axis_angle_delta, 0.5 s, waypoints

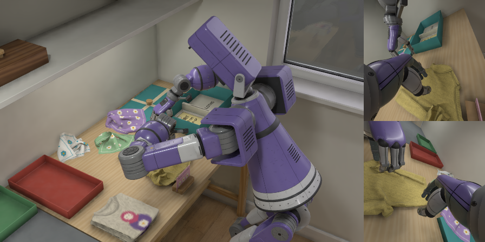R 524 -104 118, 0 0 -100, 54 84 0, 30, tips 15 24 124, 21 70 125, 4 69 125, -12 69 121. L 405 17 116, 0 1 -100, -53 85 0, 28, tips 15 -26 124, 21 -68 125, 4 -68 125, -13 -69 121. Base. Camera -459 1295 1281, 44 -70 -55, -85 -53 0

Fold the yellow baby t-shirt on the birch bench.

right position: 5.6 1.3 -2.7; rotation: 0.01 -0.01 1.00 15.7; gripper: 2.5; thumb: 0.0 0.1 0.0; index: 0.0 -0.2 0.0; middle: 0.0 -0.1 0.1; ring: 0.0 0.0 0.0
left position: -1.3 -7.2 -3.0; rotation: -0.02 0.02 -1.00 15.8; gripper: 2.5; thumb: 0.0 -0.1 0.0; index: 0.0 0.1 0.1; middle: 0.0 0.1 0.1; ring: 0.0 0.0 0.0
base: 0.0 0.0 0.0
